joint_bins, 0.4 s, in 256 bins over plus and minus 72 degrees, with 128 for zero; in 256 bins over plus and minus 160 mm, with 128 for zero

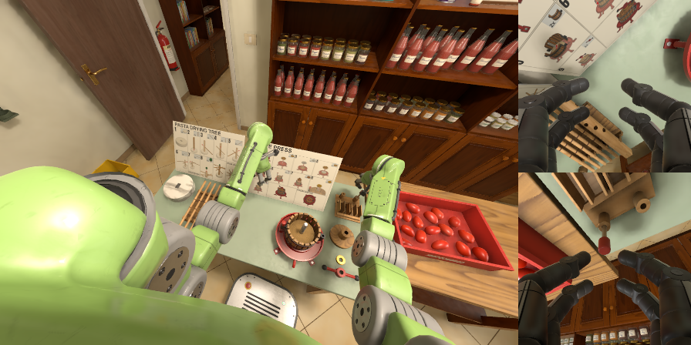R joints 5 24 26 49 145 93 81, 697 -284 152, 34 -16 -93, 41 91 0, 28, tips 18 -22 147, 18 22 146, -18 22 146, -18 -22 146. L joints 0 -10 72 47 55 -141 106, 521 196 208, 0 -1 -100, -63 -78 1, 34, tips 19 25 146, 18 -25 147, -18 -25 146, -18 25 146. Torso joints 820. Base. Head 22 54. Camera 104 27 857, 55 23 -81, 38 -93 0

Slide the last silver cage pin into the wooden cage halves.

128 129 126 127 129 126 130 58 128 128 128 128 128 128 128 128 128 128 128 128 128 128 128 128 128 128 128 68 128 128 128 128 128 128 128 128 128 128 128 128 128 128 128 128 128 128
